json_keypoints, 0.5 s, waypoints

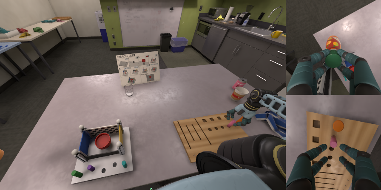R 187 -710 853, 0 0 -100, -100 9 0, 29, tips 19 -23 131, 19 23 132, -19 23 131, -19 -23 131. L 491 470 1147, 0 0 -100, 74 -67 0, 16, tips 19 16 130, 19 -16 130, -19 -12 130, -19 12 130. Base. Camera 127 -35 1426, 64 -31 -70, -43 -90 0
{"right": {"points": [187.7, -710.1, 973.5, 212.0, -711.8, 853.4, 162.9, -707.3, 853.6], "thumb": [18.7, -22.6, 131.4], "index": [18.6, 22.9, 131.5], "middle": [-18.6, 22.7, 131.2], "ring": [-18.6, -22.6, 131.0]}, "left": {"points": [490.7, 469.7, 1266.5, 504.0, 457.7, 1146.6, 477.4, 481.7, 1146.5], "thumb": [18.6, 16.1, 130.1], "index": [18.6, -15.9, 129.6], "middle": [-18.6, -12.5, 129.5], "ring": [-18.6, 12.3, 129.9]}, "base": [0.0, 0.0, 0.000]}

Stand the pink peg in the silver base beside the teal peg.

{"right": {"points": [186.9, -711.9, 947.5, 211.1, -713.5, 827.4, 162.1, -709.2, 827.6], "index": [18.6, 22.8, 131.6], "middle": [-18.6, 22.2, 130.3], "ring": [-18.6, -22.8, 130.1]}, "left": {"points": [490.0, 470.1, 1268.3, 498.0, 463.2, 1148.3, 482.8, 476.9, 1148.3], "thumb": [17.4, -8.8, 117.2], "index": [25.6, 20.1, 105.1], "middle": [-10.6, 15.5, 112.5], "ring": [-10.6, -16.7, 112.8]}, "base": [0.0, 0.4, 0.000]}
